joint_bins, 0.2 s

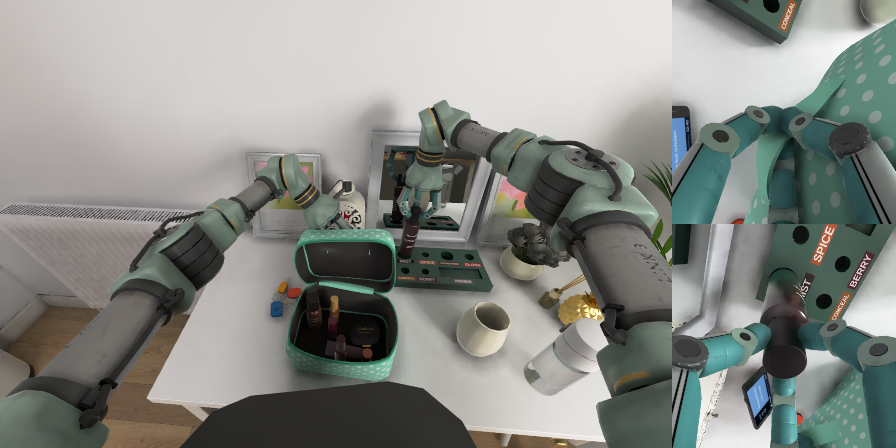R joints 94 28 -96 52 -119 107 9, 649 -278 948, 0 0 -100, -94 33 0, 23, tips 0 -19 146, 17 10 146, -18 11 146. L joints 75 2 -66 42 -109 99 -126, 588 -88 908, -23 -60 -76, -57 -55 61, 0, tips 0 5 148, 5 -4 148, -9 -7 149. Torso joints 347. Base. Camera 112 -9 1390, 75 -7 -66, -9 -100 0

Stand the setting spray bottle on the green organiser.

126 128 128 128 128 126 129 15 128 128 128 128 128 128 128 128 128 128 128 128 128 128 128 128 79 128 128 128 128 128 128 128 128 128 128 128 128 128
